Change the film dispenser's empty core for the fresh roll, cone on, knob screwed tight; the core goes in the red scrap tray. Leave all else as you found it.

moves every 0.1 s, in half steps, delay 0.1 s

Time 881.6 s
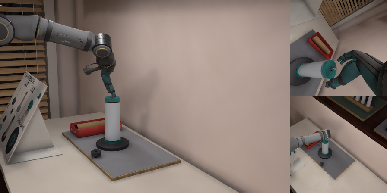C513 R470563548531595509474500596062t513501605i518577605m503576605e393506493

R456496394501540518500t500510500i500494500m500498500e442428460
R457524396503544520500t500502500i500497500m500496500
R463550406502544521500t500503500i500496500
R471576424502544521500t500503500i500497500m500498500
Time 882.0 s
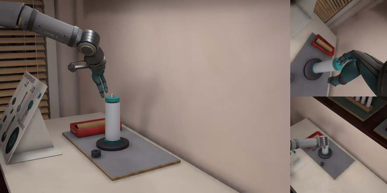C513 R464561534525597504493497600050t513509605i518570606m503572606e385494487

R480596446502544521500t501512498i500492499m500497499
R488616466502544521500t500500499i500499500m500499500
R495628484502544521500t500497500i500502500
R500636493502544521500i500504500
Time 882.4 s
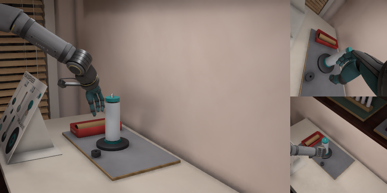C513 R460578523512599501522497598041t513514604i518566605m503569605e384493484

R502638497500546520500
R501616498501538516500
R500572500500524510500
R500530500
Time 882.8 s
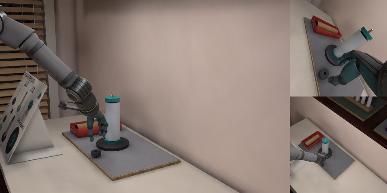C513 R459600522501600500545500589046t513510605i518569605m503569606e392501484

hold
hold
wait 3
R498530499
R496556499
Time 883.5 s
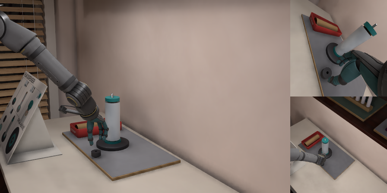C513 R459602522500600500547500588046t513510605i518569605m503569606e393503485

R494568498
R496556499t500504500i500497500m500497500
R498534499t500509500i500492500m500491500
R500518500t500512500i500488500m500488500
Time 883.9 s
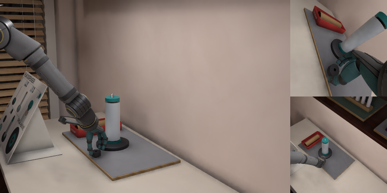C513 R459612522500600500547500588043t513512605i518567605m503567606e397508483

Rt500511500i500488500m500487500
Rt500501500i500499500m500500499
Rt501509498i500497499m501500499
Rt501517495i499492497m501498497
Rt502520494i499488497m500495498
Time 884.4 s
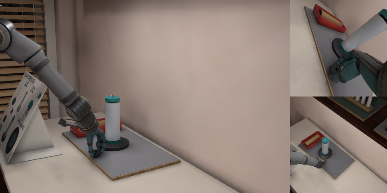C513 R459613522500600500547500588031t513517605i518561606m503560605e397510483

Rt501518495m500494498
Rt502519494i500485496m500492498
hold
R500476500500498500500
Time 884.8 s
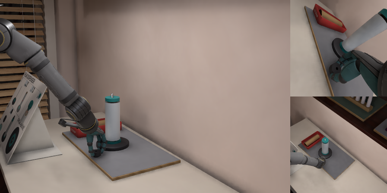C513 R459614522500600500547500588028t513520604i518561605m503560605e397510483

R500434500500494500500e474460515
R500392500500490500500
R500370500500488500500
R500364500500486500500
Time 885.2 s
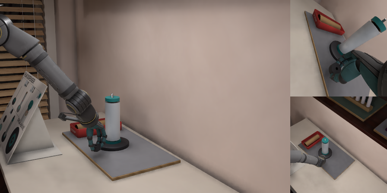C513 R459605522500600500545500590028t513519604i518561605m503559605e394505484

R500362500500486500500
R502364501500486500500
R502366501499488502500
R506374509499488502500
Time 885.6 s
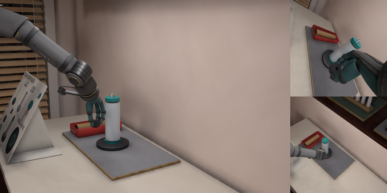C513 R459583522501600500537500593028t513519604i518561605m503559605e386495485

R509388522499488502500
R518408540500488500500
R526428559500486500500
R533450576502486501500
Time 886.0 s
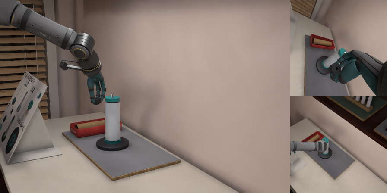C513 R460563525500600499531500595028t513519604i518561605m503559605e382492486

R541472592502486501500
R546492603502488501500
R548506607500488500500
R539510588501490498500
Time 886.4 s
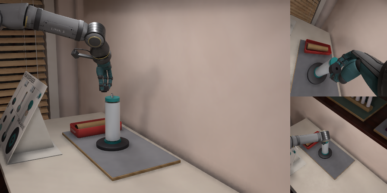C513 R466557539499600500523500597028t513519604i518561605m503559605e389499492

R524508555
hold
hold
hold
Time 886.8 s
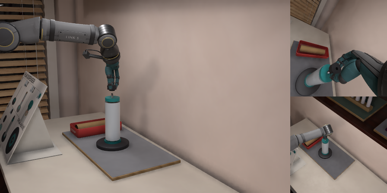C513 R471558551500600500519500598028t513519604i518561605m503559605e395512498

hold
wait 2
R501504498
R503510500
R503516500
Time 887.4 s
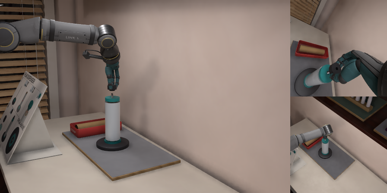C513 R471559551500600500519500598028t513519604i518561605m503559605e395512498

R501516498
R501516498
R500516497
R501518498
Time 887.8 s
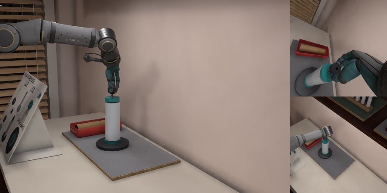C513 R471561551500600500519500598028t513519604i518560605m503559605e396512498

R500520500
hold
hold
hold
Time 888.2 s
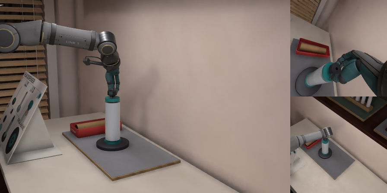C513 R471564550500600500519500598028t514519604i518560605m503558605e396512498

hold
Rm501495499
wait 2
R502504501499544502500
R502504501499590502500
R500504500497626500500e408408547
R498506499498638499500
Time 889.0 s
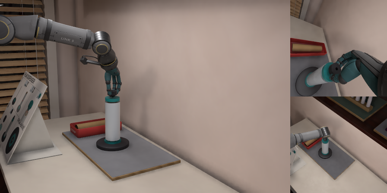C513 R471564551499600500537501593028t513518604i519559605m504558605e392507499

R500506500498642499500
R501506498501642498500
R501504498501642498500
R502502501500642497500
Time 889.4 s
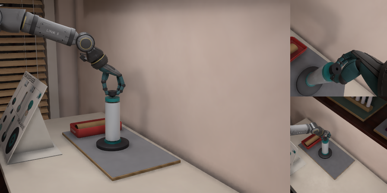C513 R471564550498600500595502530028t512518604i519559605m504558605e377499512

R502502501497640498500
R503502502497634498500t503518496i498490498
R500502503497602498500t502508499i499496500m500498500
R502504501497562498500t501500500i500501500m500501500
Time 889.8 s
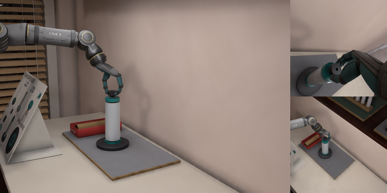C513 R471564550499600501589501454029t511517604i518559605m504558605e374513527

R502502501498500499500t502500500i501502500
R502502501500444500500t502499500i501502500m500502500
R500500500500404500500t502499500i501502500m500502500
R497500498500386500500t501497500i500505500m500505500e458402466
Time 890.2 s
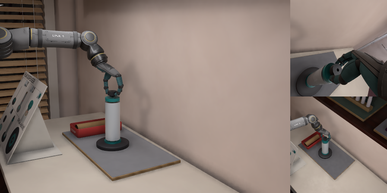C513 R471564551499600500586501449033t511515604i519561605m504560605e377518527

R498502496500380500500t501495500i499505500m500507500
R500500497500378500500t500496500i499504500
R501498498501378498500t500498500
R501494498501378498500i500502500
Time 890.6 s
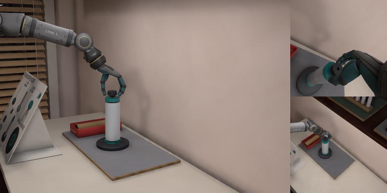C513 R471565551498600499598502522043t512511604i518566605m504567605e373502519

R501492498504378498500
R503490500503378500500
R503490500504378501500
R503494500504380501500t500501500m500499500
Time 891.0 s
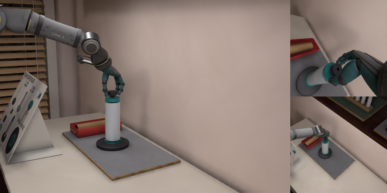C513 R471565551500600498561501579045t512510604i518568605m504568605e384500503

R504496495504402501500t500507500i500494500m500494500
R503498492503436502500t500512500i500488500m500488500
R500500493502468501500t500512500i500488500m500488500
Rt501500500i500497500m500498500
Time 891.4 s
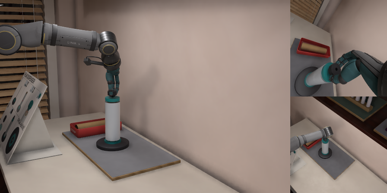C513 R471564551501600500516500599035t513515604i518562605m504562606e396513498

Rt500505499i499499499m500502499
Rt501514497i499494498m500500498
Rt501520495i499490497m500496498
Ri500489497
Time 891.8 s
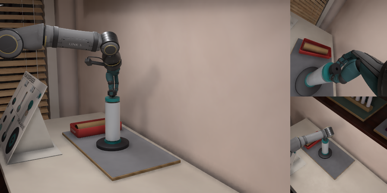C513 R471564551500600500510500599031t513517604i518560605m504560605e398516498

R500498500500508500500t502520495i500486497m500493498
R502498501500538500500t502519495
R500498500500572500500e443412513
R500498500500602500500t502520495m500494499
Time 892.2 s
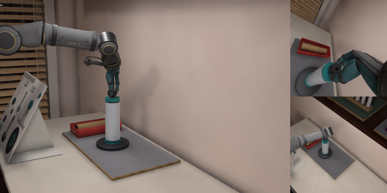C513 R471564551500600500521500598028t512518604i519559605m503558604e396514498

R498500499499622502500
R498502499499634502500
R498502499500640500500
R498502499498640499500t505520494
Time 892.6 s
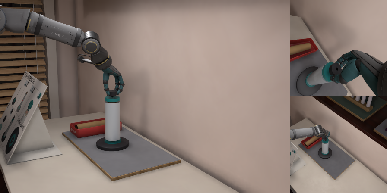C513 R471564550498600499578502563028t510518604i519559605m503558605e384500504

R500500500500642497500
R500498500497642498500
R502496501497642498500
R500498503497620498500t502510498i499493498m500497499
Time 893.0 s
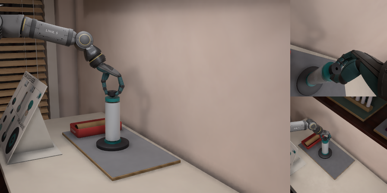C513 R471564550498600501599502487028t512518604i519559605m503558605e373504521

R500498503497582498500t500501500i500501500m500501500
R499498502497518498500t501500500i500502500
R500498500498448499500t501500500i500502500m500502500e470460498
R500500500500396500500t501500500i500503500m500502500
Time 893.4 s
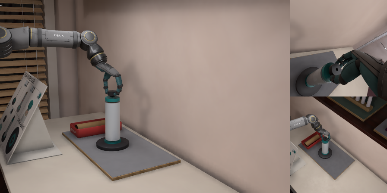C513 R471564550500600500587501450032t511515604i519561605m503559605e377517527

R498502499500370500500t501499500i500503500m500503500
R498502499500362500500t501495500i500506500m500507500
R498500499501358498500
R500496500501358498500t501497500i499503500
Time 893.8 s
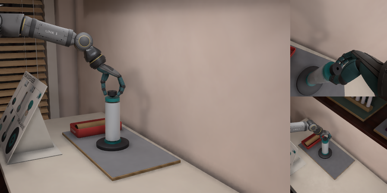C513 R471565550498600500600502509037t512514604i519564605m503563605e373503520

R502490501502358497500
R503490500504360498500
R504490501506366499500
R504494498504382501500t500505500i500496500m501496500
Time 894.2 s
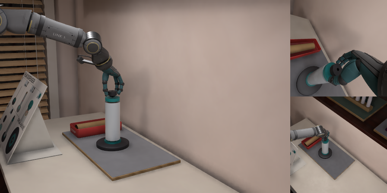C513 R470565551500600498555502584044t513511604i518567605m503567605e385500502

R502496494504416501500t500511500i500491500m501490500
R500500493503452502500t500513500i500488500m500488500
Rt500501500i500494500m500494500
Rt500505499i500498499m500502499
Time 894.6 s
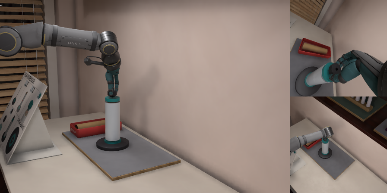C513 R471564551501600500511500599030t513517605i518561606m503559606e397514498

Rt500513497i499493498m500500499
R500500497500500500500t501520495i499489497m500498498
Rt501518495m500496498
Rt501520495i500485496m500493498
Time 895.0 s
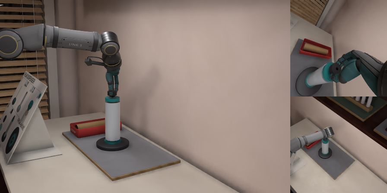C513 R471564550500600500510500599029t513519604i517561605m503560605e398516498

Rt501519495
R502498501500526500500
R500498500500560500500m501494499
R500498500500596500500t500517495i499487497m501496499e426396520
R498500499500618500500t501520495i499486497m501496499
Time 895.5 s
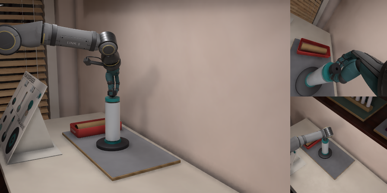C513 R471564551500600500522500598028t513518604i518560605m503558605e395511498

R498502499497632500500t503521495
R500502497498640499500i499487497m500495499
R500502497498642499500m500494498
R501500498500642497500
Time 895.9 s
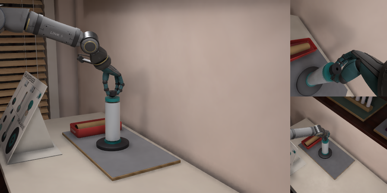C513 R471564550499600499580502560028t510519604i519560605m504559605e381498506

R501500498500642497500t505519495i498486496
R501498498497642498500
R502498501497630498500t502513497i499491498m500496499
R500498500497594498500t499504499i500498500m500499500
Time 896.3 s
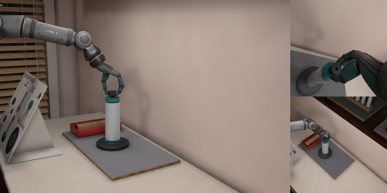C513 R471564550498600501599502483028t513518605i518560605m504558605e372507524

R500500500497540498500t499500500i501501500m500501500
R500498500498468499500t501500500i501502500m500502500
R500500500500410500500t501500500i500503500m500503500
R498502499500374500500t501499500i500503500m500503500e472400450
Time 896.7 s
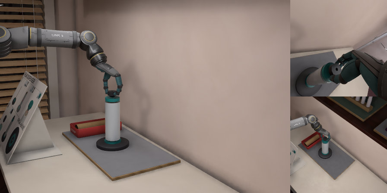C513 R471564550500600500587500452032t511516605i519561605m503559605e375516527

R498504496500362500500t500494500i500507500m500507500
R500502497498360499500t501494500i499505500
R500498500501358498500t501496500
R502492501501358498500t501499500
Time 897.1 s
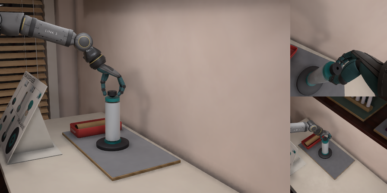C513 R471565550498600499597502523042t512511605i519567605m503566605e374501516

R503488500504358498500
R503490500506364499500
R503494500506372499500t500503500i500498500m500498500
R502496497504404501500t500509500i500492500m500493500
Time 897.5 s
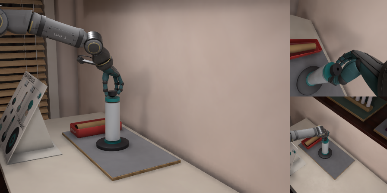C513 R470564551500600498552502586044t513510605i518568605m503567605e388502500

R502498494503442502500t500512500i500488500m500488500
R500500493502474501500t500512500i500488500m500489501
Rt500502499i500499499m500502500
Rt500510497i499494498m500502499
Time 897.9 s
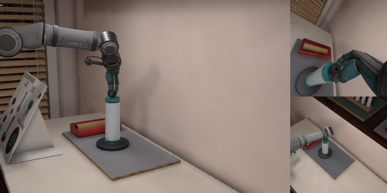C513 R471564551500600500512500599030t513517605i518560606m503559605e397515498

Rt501517495i499489497m500498498
Rt501518495i500487497m500496498
Rt501519495i500484496m501493498
R500498500500516500500i500483496
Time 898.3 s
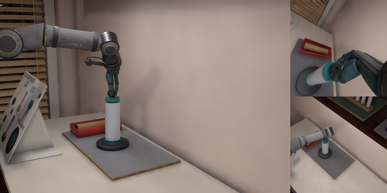C513 R471564550500600500510500600029t513519604i518561605m503560605e398516498

R499498502500550500500
R500498500500586500500i499484496
R498500499500614500500e416402533
R498500499500630500500t503521494i498486496
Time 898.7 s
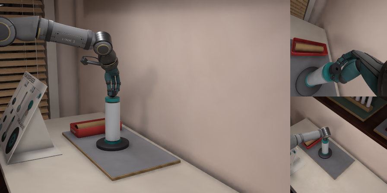C513 R471564550500600500539501592028t511518604i519559605m504559605e393507498

R500502497500638500500
R500502497500640500500
R501500496500642500500t505520495
R501498498498642499500
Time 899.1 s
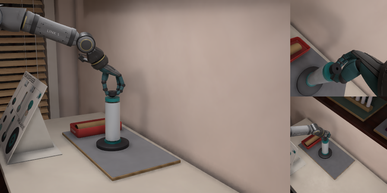C513 R471564550498600500592501539028t512519604i518560605m504560605e379498509

R503498500497644498500
R502496501495640496500t501516496i499487497m500496499
R502498501495606496500t500507499i500496499m500499500
Rt500501500i500501500m500501500
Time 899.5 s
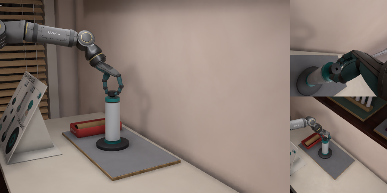C513 R471564550499600501592502461029t513517605i517559605m504559605e373510526

R501498498498488499500t501500500i500503500m500502500
R500498497500426500500t501500500i500503500m500503500
R500500497500382500500t501500499i500503500m500503500
R498504496500362500500t501497499i500505500m500505500
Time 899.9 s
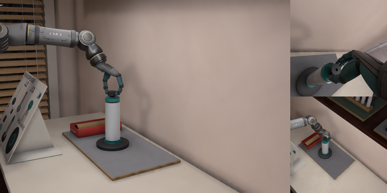C513 R471564550499600501595501468034t513515605i518562605m504561605e374513527

R498504499500358500500t500495499i500505500m500505500e530418395
R499498502501356498500m500504500
R500494503501356498500t499498500
R502490501502356497500
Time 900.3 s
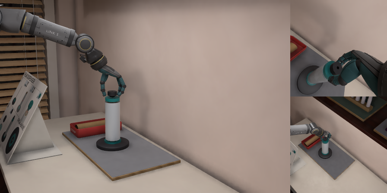C513 R470565550498600499589502545043t513511604i518567605m504567605e377499512

R504490501504362498500
R504492501506368499500t500501500i500499500
R502494497504394501500t500507500i500494500m500495500
R502498494504430501500t500512500i500488500m500489500
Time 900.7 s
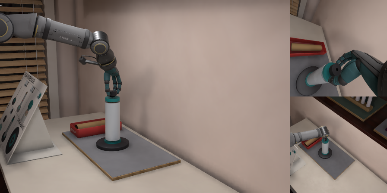C513 R471564551500600498532502595043t513511604i518567605m504567605e391505499

Rt500512500i500488500m500489500
R498500496502486501500t500502500i500497500m500495500
Rt500506498i500495498m500501499
Rt501514496i500490497m500498498
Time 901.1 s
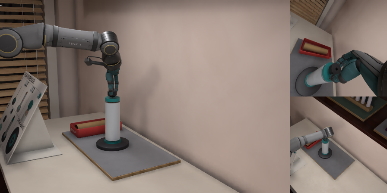C513 R471564550500600500510500600031t513517605i518561606m504560606e397515497

R500500497t501519495i499487496m500496498
Rt501514497i499489497m500496499
Rt500510498i499491498m500497499
R501498498500508500500t500511498
R502498501500540500500i500490498
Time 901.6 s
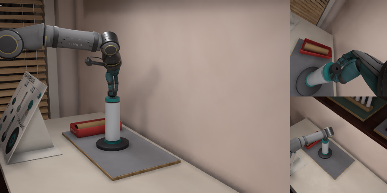C513 R471564550500600500509500600030t513519604i517561605m503561605e398516497

R500498500500574500500
R498498499500606500500t500515497i500488498m500495499e419398525
R500500497500626500500t501516496
R500502497500636500500t502517496i499488497m500495499
